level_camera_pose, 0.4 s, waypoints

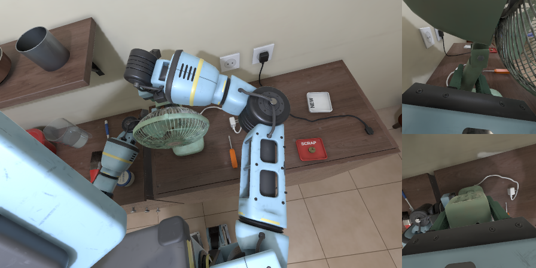R -210 513 369, -4 96 27, 99 0 16, 76. L -189 643 349, 98 13 16, 13 24 -96, 27. Base. Camera 786, -16 91 39, 98 18 0
R448628342496596527599500516076 L453661337598513516513524404027 B500500500

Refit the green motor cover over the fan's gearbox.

R447628343496597526599500516067 L453661337598513517513522403018
